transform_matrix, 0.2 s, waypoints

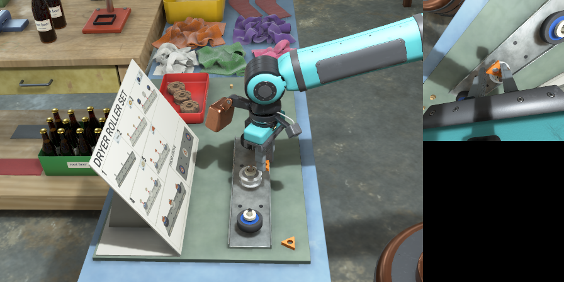R 609 105 105, 0 0 -100, 34 94 0, 28. Camera 453 1031 882, 23 -76 -60, -97 -24 -7
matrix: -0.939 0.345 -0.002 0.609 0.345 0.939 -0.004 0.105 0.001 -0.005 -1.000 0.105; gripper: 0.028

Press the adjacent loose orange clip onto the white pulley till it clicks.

matrix: -0.939 0.345 0.000 0.642 0.345 0.939 -0.006 0.098 -0.002 -0.005 -1.000 0.106; gripper: 0.000
